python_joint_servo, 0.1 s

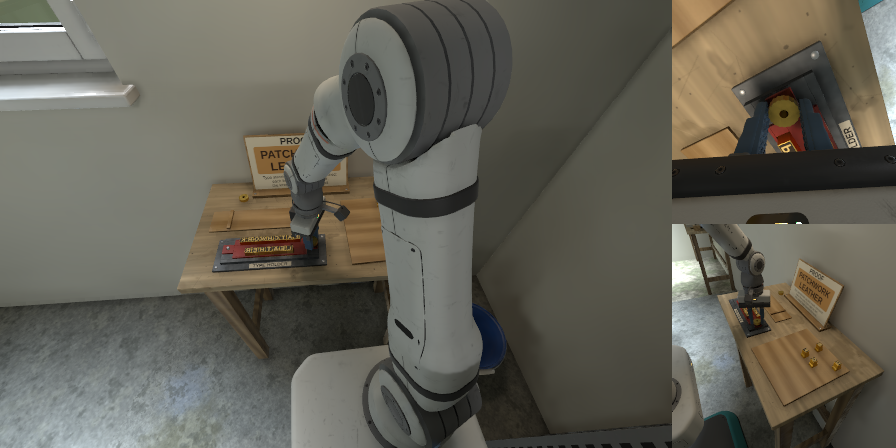R joints -22 17 125 0 38 -43, 442 156 841, 1 0 -100, -91 42 -1, 29. Torso joints 391. Camera 1 141 1419, 64 -7 -76, -11 -99 0
arm.servo_j([-0.390, 0.297, 2.182, -0.003, 0.655, -0.742])
arm.gripper.move(0.029)
torso.move(0.391)

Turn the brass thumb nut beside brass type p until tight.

arm.servo_j([-0.390, 0.295, 2.181, -0.005, 0.657, -0.214])
arm.gripper.move(0.000)
